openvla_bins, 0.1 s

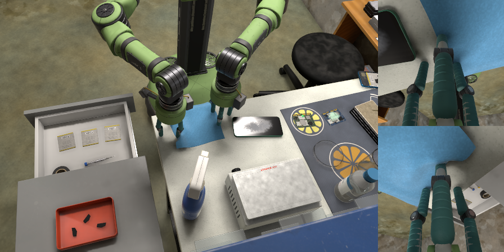R -58 11 897, -7 52 85, -6 85 -52, 46. L 101 -36 934, -2 54 84, -95 25 -18, 47. Camera 1051, 5 -51 -86

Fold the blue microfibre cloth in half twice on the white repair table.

128 128 128 128 128 128 116 128 127 129 128 126 125 118
